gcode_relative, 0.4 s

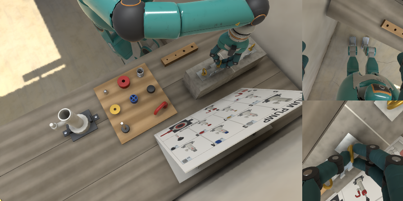R 573 -118 979, 1 0 -100, 94 34 1, 1, tips 0 -10 145, 12 9 147, -12 7 146. L 424 117 1177, 0 0 -100, 0 -100 0, 126, tips 0 75 145, 12 -74 147, -12 -74 147. Camera 601 -567 1568, -23 28 -93, 80 61 -1

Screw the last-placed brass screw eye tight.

T1 G91 G1 X0.7 Y-0.8 Z-0.5 A0.3 B0.2 C-47.1 S0.0
T1 M100 (thumb) 0.0 -4.6 2.1
T2 G91 G1 X0.0 Y0.1 Z0.0
